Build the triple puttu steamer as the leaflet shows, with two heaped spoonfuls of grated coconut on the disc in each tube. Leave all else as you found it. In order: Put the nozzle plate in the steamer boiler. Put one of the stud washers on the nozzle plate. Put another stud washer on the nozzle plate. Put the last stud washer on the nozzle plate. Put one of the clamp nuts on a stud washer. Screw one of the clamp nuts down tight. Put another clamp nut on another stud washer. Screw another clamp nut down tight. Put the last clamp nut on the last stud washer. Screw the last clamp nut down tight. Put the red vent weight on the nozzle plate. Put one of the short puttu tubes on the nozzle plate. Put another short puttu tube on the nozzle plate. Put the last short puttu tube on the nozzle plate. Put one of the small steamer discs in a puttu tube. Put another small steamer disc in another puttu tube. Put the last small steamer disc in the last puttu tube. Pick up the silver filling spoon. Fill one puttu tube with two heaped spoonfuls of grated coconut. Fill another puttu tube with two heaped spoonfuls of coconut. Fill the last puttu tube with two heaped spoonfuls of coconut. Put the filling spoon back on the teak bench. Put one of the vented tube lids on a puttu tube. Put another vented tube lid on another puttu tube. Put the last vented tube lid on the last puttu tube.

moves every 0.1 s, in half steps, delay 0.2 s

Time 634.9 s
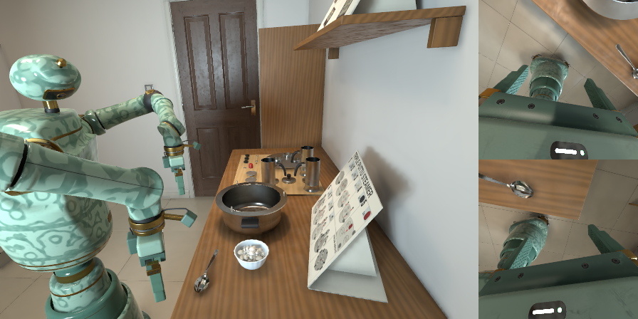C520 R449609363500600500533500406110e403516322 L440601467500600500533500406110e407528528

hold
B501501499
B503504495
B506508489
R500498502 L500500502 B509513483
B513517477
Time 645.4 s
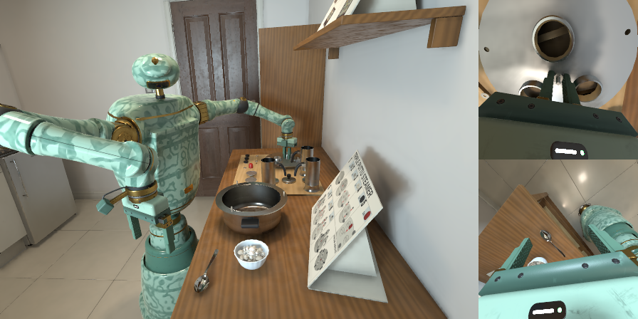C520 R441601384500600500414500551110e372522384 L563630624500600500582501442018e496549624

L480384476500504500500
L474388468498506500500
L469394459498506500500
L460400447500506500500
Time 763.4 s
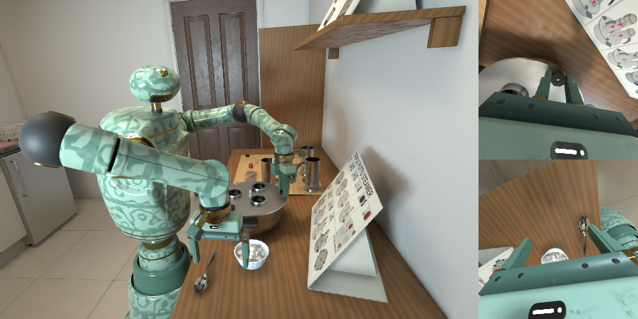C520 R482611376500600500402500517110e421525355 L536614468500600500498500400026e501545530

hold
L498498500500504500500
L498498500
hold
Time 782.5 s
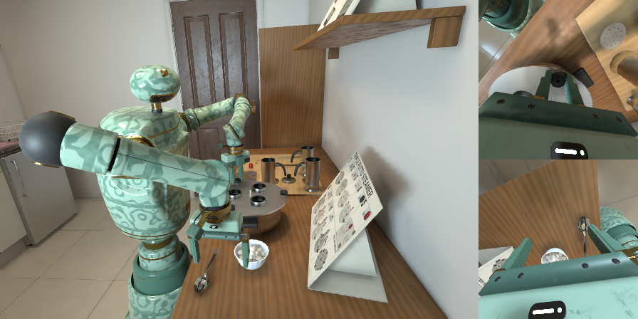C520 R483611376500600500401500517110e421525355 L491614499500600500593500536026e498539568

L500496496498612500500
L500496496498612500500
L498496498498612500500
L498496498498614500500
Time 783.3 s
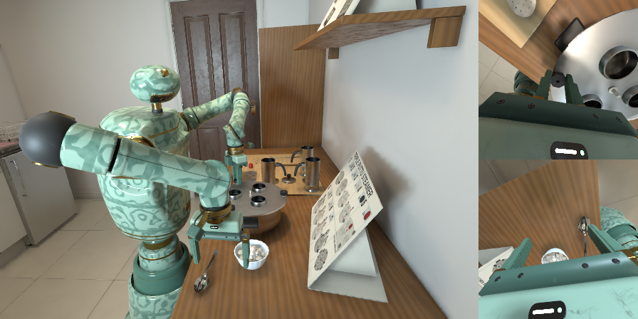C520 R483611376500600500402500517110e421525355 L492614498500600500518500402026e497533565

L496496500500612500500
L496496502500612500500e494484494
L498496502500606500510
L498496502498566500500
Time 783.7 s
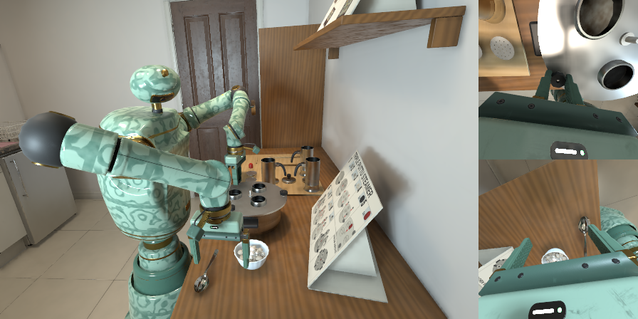C520 R483611376500600500402500517110e421525355 L492614498500600500439500420026e496530564

L498496502498526500500
hold
hold
hold
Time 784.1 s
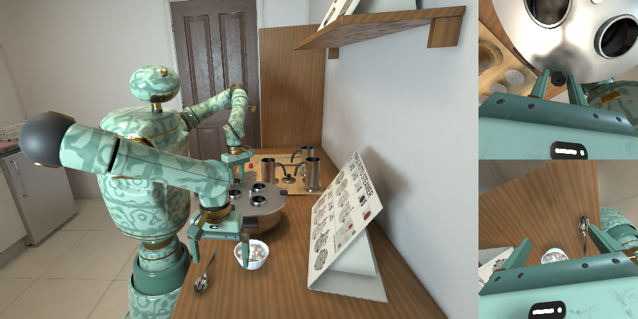C520 R483611376500600500401500517110e421525355 L491614498500600499418499442036e495529564

hold
L500500502502452500500
L500500500502404500500
L500500500500384500500
L500498500500382500500
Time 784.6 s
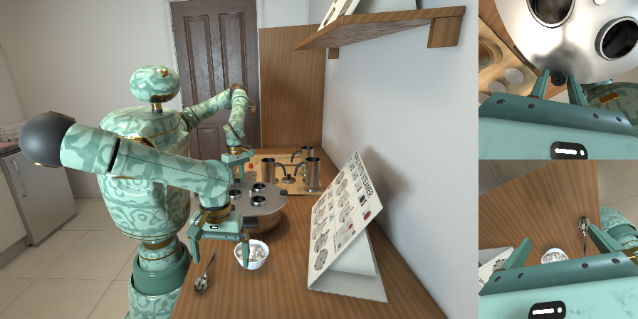C520 R483611376500600500401500517110e421525355 L491614498500600500434500425036e496530564

L498498500500382500500e502506502
L498500500500384500500
L498500500500382500500
L500500500500382500500
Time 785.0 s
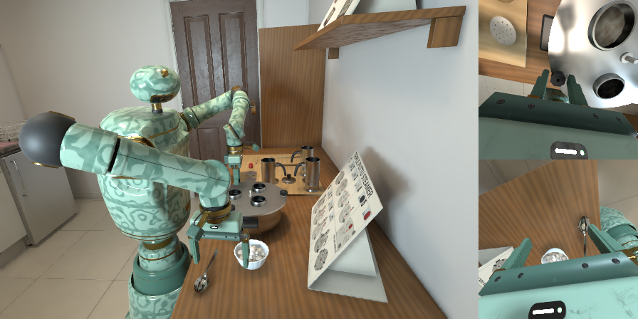C520 R483611376500600500402500517110e421525355 L491614498500600500514500401036e496532565

L500500500500382500500
L500500500500382500500
L498498500500384500500
L498498502500382500500
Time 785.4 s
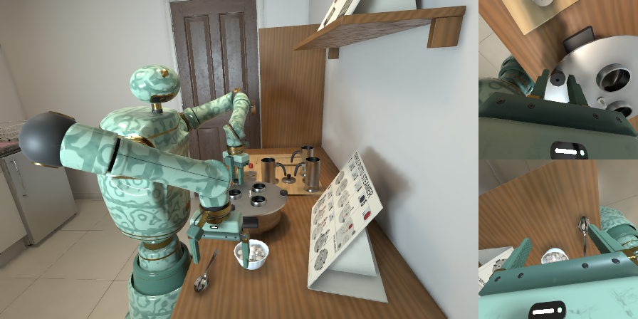C520 R483611376500600500401500517110e421525355 L492614498500600500585500447036e497536566

L500498502500384500500
L500500500500384500500
L500500500500384500500
L498500500500382500500
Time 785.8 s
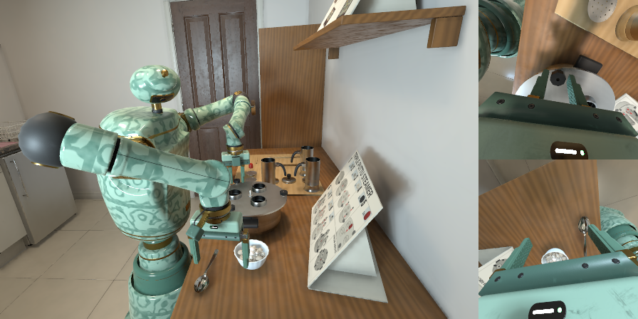C520 R483611376500600500402500517110e421525355 L492614498500600500592500540036e498540568

L498500500500384500500e502514500
L498500500500382502500
L500498500500382502500
L500500500502384500500
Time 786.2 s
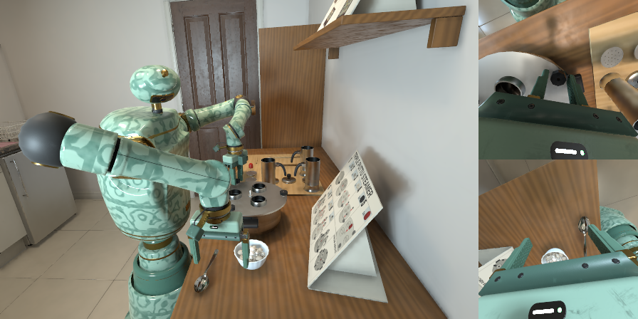C520 R483611376500600500401500517110e421524355 L491614498500600499529501596036e499544568

L500500500502384500500
L498498500500384500500
L498498502500384500500
L498500500500384500500
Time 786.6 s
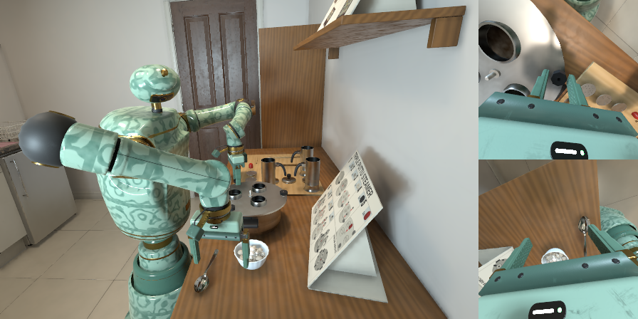C520 R483611376500600500401500517110e421525355 L492614498500600500455500589036e499550569

L500500500500382500500
L500500500500390502500
L500500500500430502500
hold
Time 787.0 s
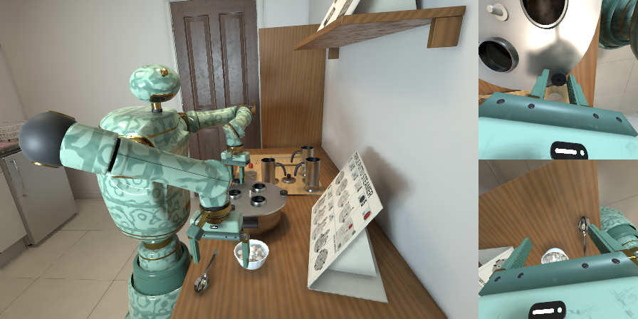C520 R483611376500600500401500517110e421525355 L491614498500600499403500525036e500556570

hold
hold
L498498500500500500464
hold
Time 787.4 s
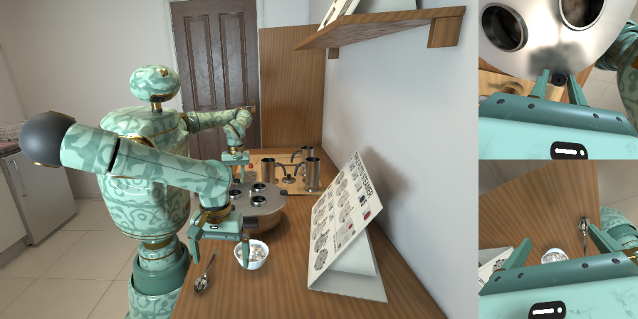C520 R483611376500600500401500517110e421525355 L492614498500600499400500505036e500557570

hold
L500500500
L500500500500526500500
L500500500500572498500
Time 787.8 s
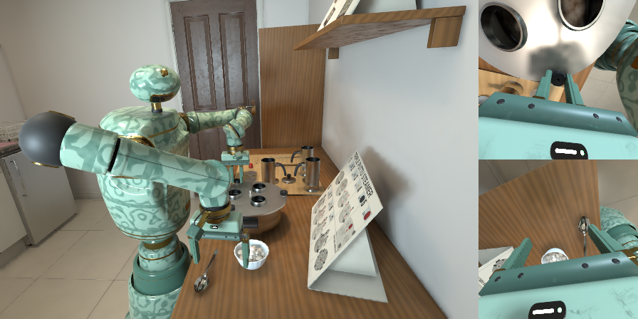C520 R483611376500600500401500517110e421525355 L491614498500600499400500506026e500557570

L500500500500606498500
L500500500500618498500e500462500
L500500500498618498500
L502500500498618498500
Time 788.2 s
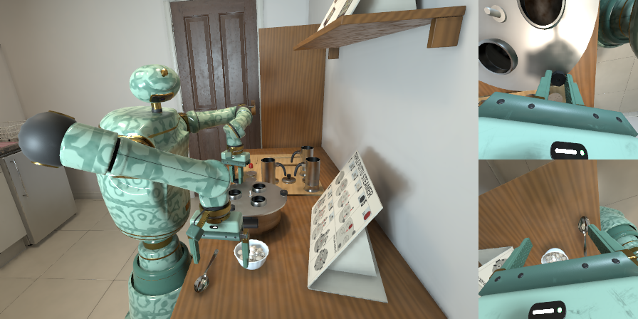C520 R482611376500600500402500517110e421525355 L491614498499600500432500573026e500552569

L502500500498616498500
L502500500498618498500
L502500500496618498500
L502500498496616500500
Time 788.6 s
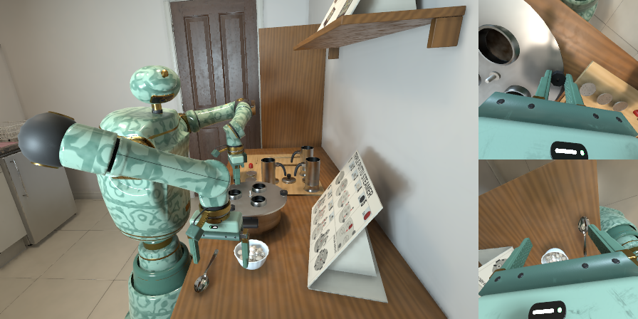C520 R482611376500600500402500517110e421525355 L491614498499600501511499599026e499546568

L502500498496616500500
L502500498496618500500
L500500498496618500500
L500500498496618500500
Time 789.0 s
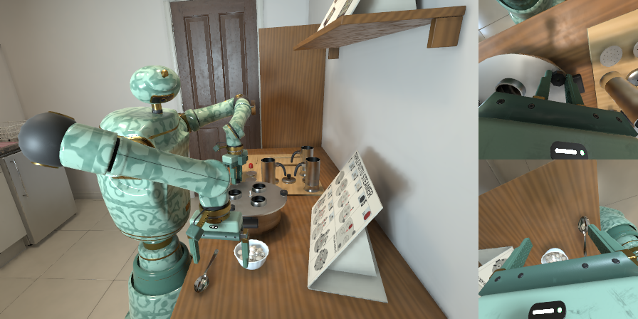C520 R482611376500600500401500517110e421525355 L491614498500600501583499556026e499541567

L500500498498618502500e494476494
L500500498498616502500
L500500498498616502500
L500502498498618502500
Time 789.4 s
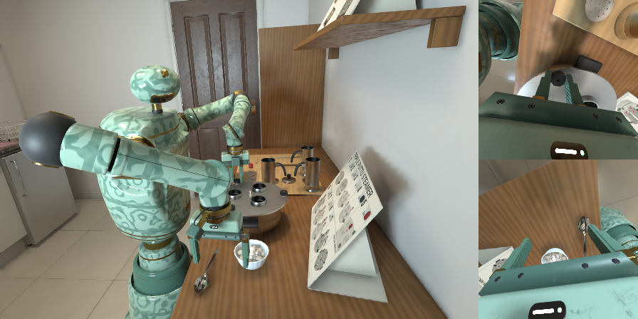C520 R482611376500600500401500517110e421525355 L491614498500600500597500474026e497536566

L498502498498618502500
L498502498498618502500
L498502498498616500500
L498502498498618500500
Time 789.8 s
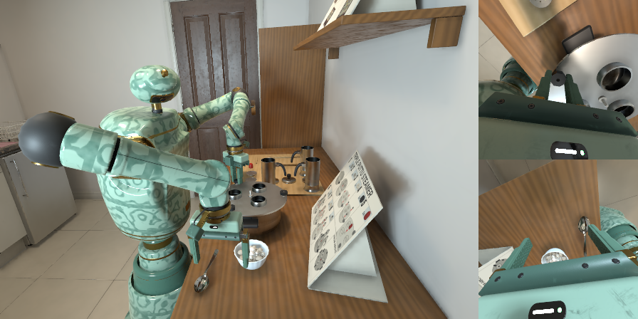C520 R483611376500600500402500517110e421525355 L492614498500600500543500410026e497533565

L498502500500620502500
L498502500500618502500
L498502500498616500500
L498502500498616502500
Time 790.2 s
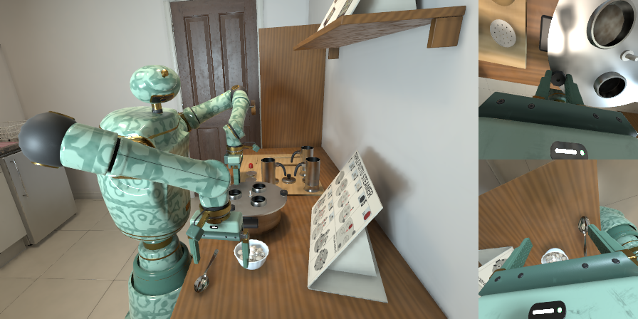C520 R482611376500600500402500517110e421525355 L492614498500600500468500405026e496530564

L498502500500592502510
L498502500500546502500
hold
L498500502498500500500
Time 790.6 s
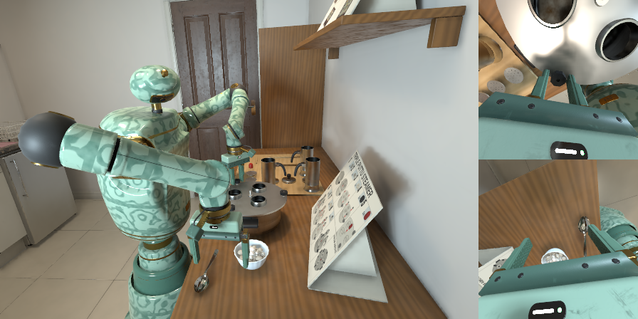C520 R482611376500600500402500517110e421525355 L491614498500600500419500442036e496529563

L498498502
L500498500500500500500
hold
hold
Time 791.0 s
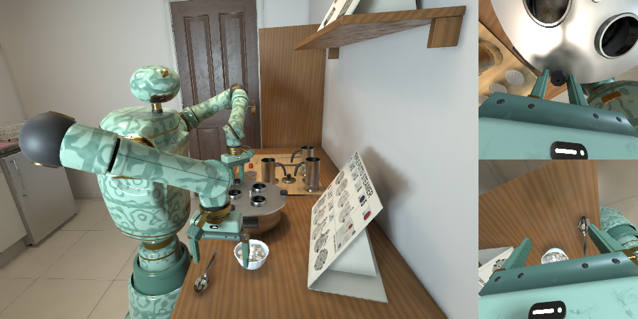C520 R483611376500600500402500517110e421525355 L492614498500600500419500442036e496529564

L498500502
L498500502500474500500
L498500500500428500500e500498502
L500498500500396500500
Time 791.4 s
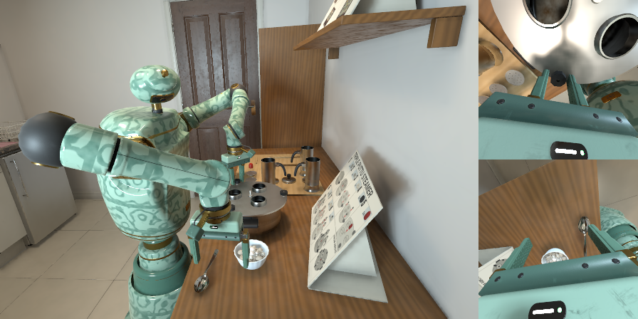C520 R483611376500600500401500517110e421525355 L491614498500600500428500431036e496529564

L500498500500386500500
L500500500500384500500
L500500500500384500500
L498500500500384502500
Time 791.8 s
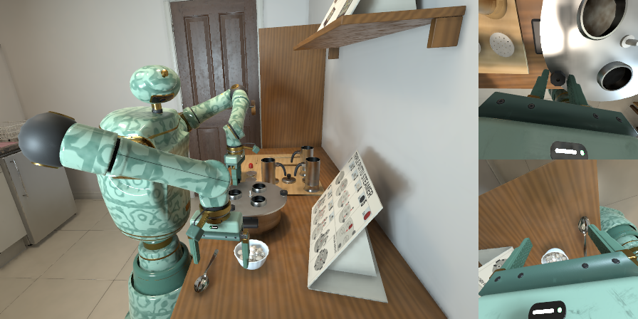C520 R483611376500600500402500517110e421525355 L492614498500600500503500400036e496531564

L498500500500382502500
L500498502500384500500
L500498500500384500500
L498500500500384500500
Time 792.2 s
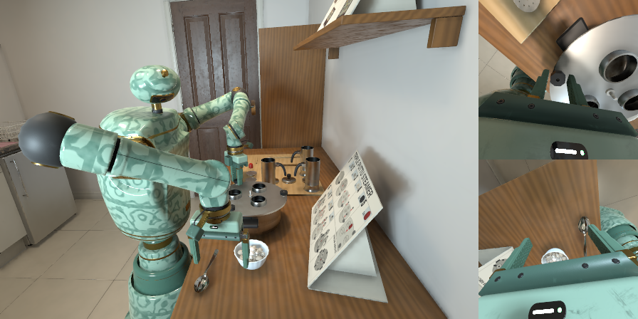C520 R483611376500600500401500517110e421525355 L492614498500600500578500437036e497534566

L498500500500384500500
L500500502502384500500
L500498500500384502500
L500500500500382500500
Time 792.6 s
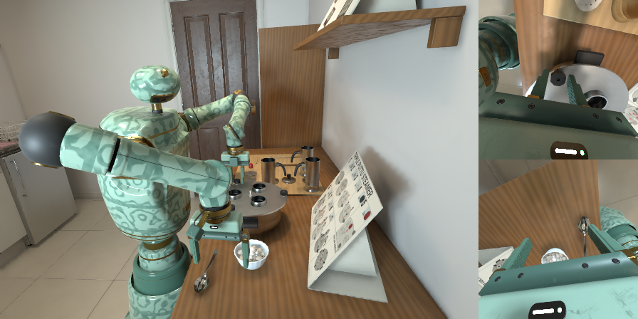C520 R483611376500600500402500517110e421525355 L491614498500600500598500517036e498538567

L498500500500384500500e502512502
L498500500502384500500
L498498500500384500500
L500500500500384500500
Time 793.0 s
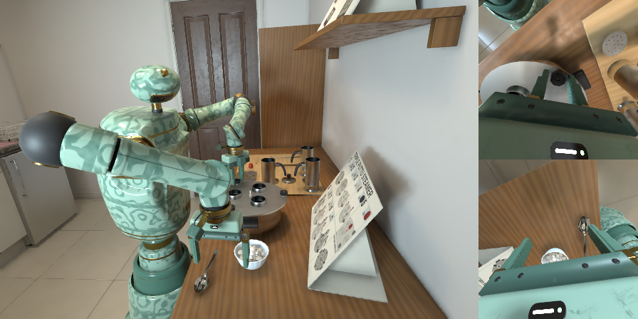C520 R482611376500600500401500517110e421524355 L491614498500600500551500586036e499541568

L500500500500384500500
L500500500500384502500
L498498500500384502500
L498498502502384500500
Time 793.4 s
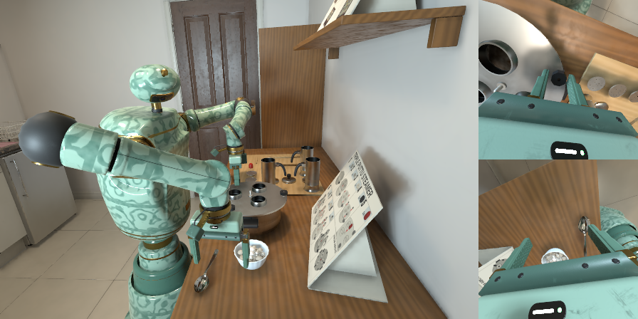C520 R483611376500600500401500517110e421524355 L492614498500600499468501595036e499547569

L500500500502384500500
L500500500500384500500
L498500500500384502500
L498500500500410502500
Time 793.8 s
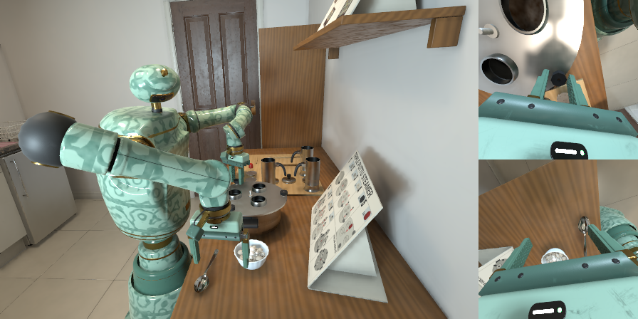C520 R483611376500600500401500517110e421524355 L492614498500600499408500538036e500553570

L500500500500454500500
hold
hold
L498500502500502500464
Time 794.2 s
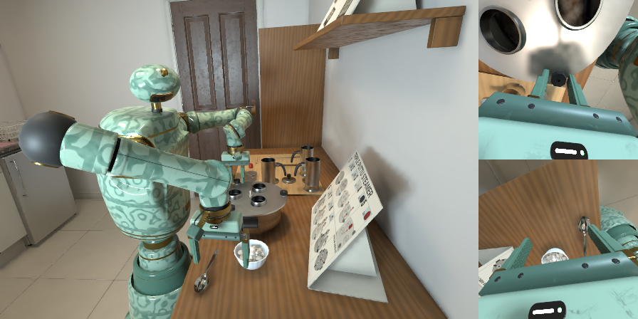C520 R483611376500600500401500517110e421524355 L492614498500600499400500508036e500557570

hold
hold
hold
L500498500500508500500
L500498500500548500500
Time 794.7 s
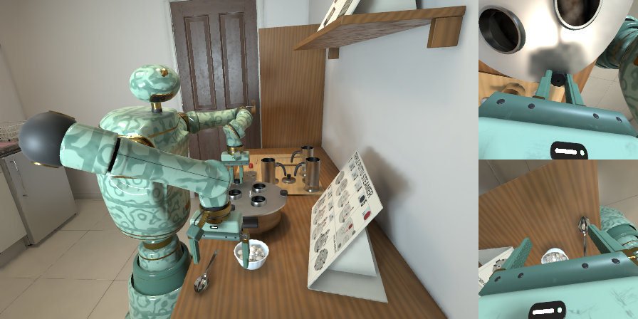C520 R483611376500600500401500517110e421524355 L491614498500600499400500509026e500557570

L500500500500590498500e500468496
L500500500500610498500
L500500500500616498500
L500500500500616498500
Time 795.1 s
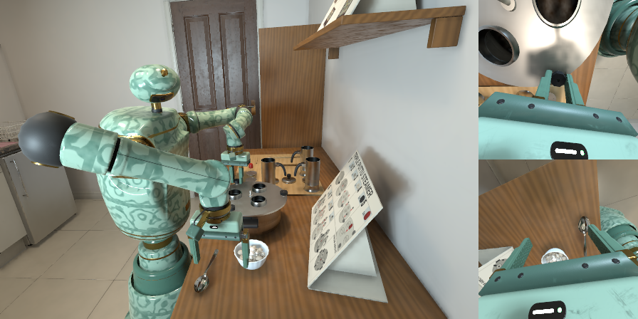C520 R482611376500600500402500517110e421525355 L491614498499600500420500559026e500552569

L500500500498618498500
L502500500498616498500
L502500500498618498500
L502500500498616498500
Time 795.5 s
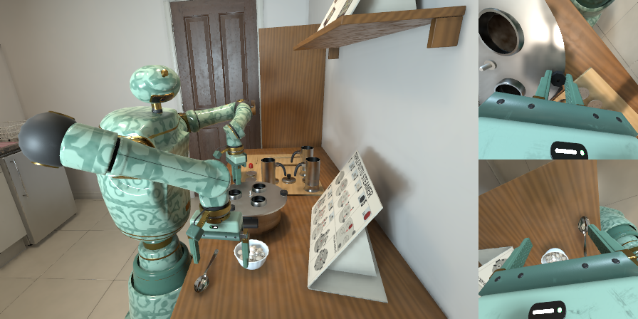C520 R482611376500600500401500517110e421525355 L491614498499600500492500600026e499546569

L502500498498616500500
L500500498498616500500
L500500498496618500500
L500500498496618500500
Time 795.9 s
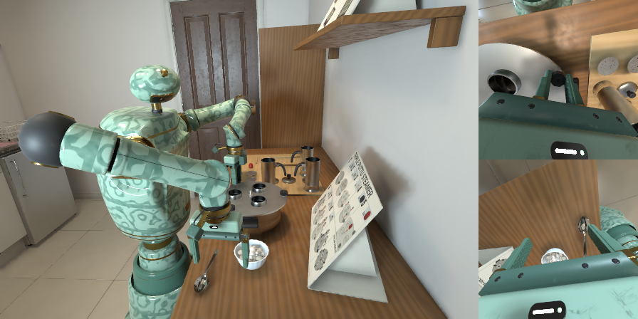C520 R482611376500600500401500517110e421525355 L491614498500600501562500579026e499541567

L500500498496618500500
L500500498498616500500
L500500498498618500500e496476496
L498500498498616502500
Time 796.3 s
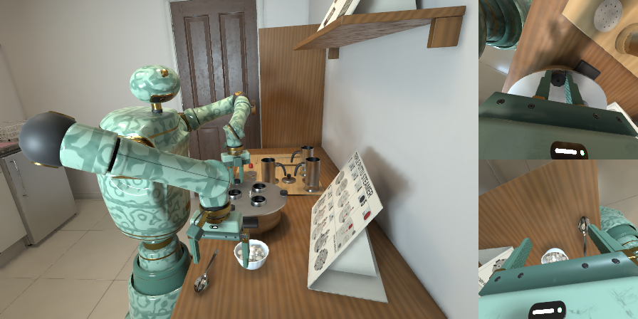C520 R483611376500600500401500517110e421525355 L491614498500600501600500493026e498537566

L498500498498616502500
L498500498498618502500
L498500498498616502500
L498500498498614502500
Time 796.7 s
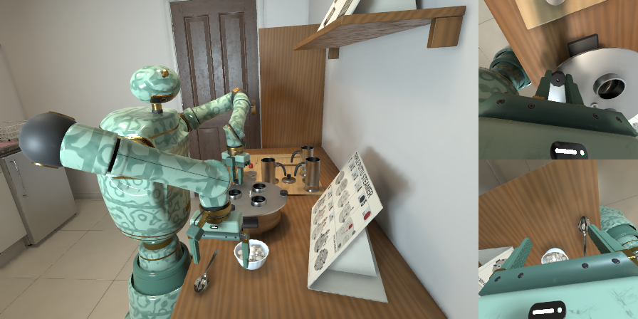C520 R483611376500600500402500517110e421525355 L492614498500600500568500427026e497533565

L498500498498616502500
L498500500498616502500
L498500500498616502500
L498500500498616502500
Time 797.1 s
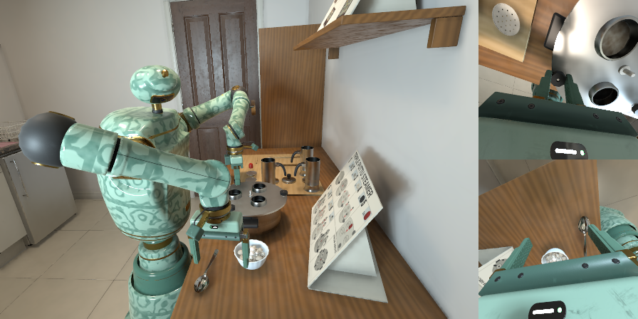C520 R483611376500600500402500517110e421525355 L492614498501600500479500402026e496531564

L498500500498608502510e496490498
L498500500498568502500
L498500500500526502500
hold
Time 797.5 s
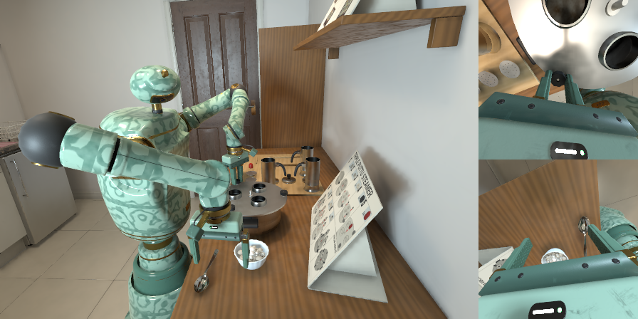C520 R482611376500600500402500517110e421525355 L492614498501600500422500438036e495528563

hold
hold
L500500502498452500500
L500500502500404500500
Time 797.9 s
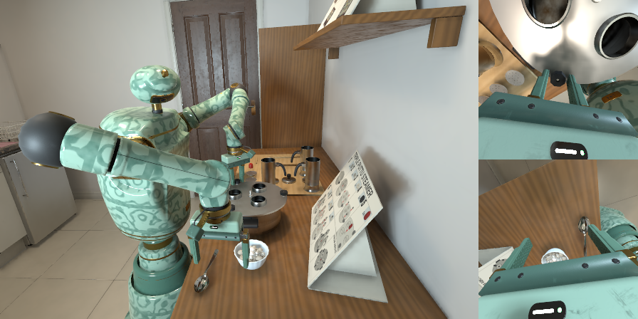C520 R483611376500600500402500517110e421525355 L491614498500600500421500439036e495528563

L498500500500384500500
L498500500500382500500
L500498500500384500500
L500498500500384502500
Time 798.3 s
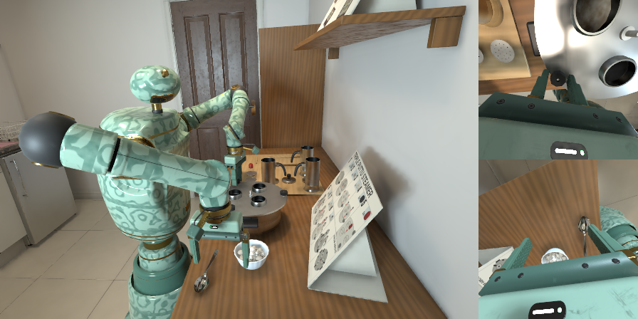C520 R483611376500600500402500517110e421525355 L491614498500600500482500402036e496531564

L500500500500382500500e504512504
L498500500500384500500
L498500500500384500500
L500500502500382500500
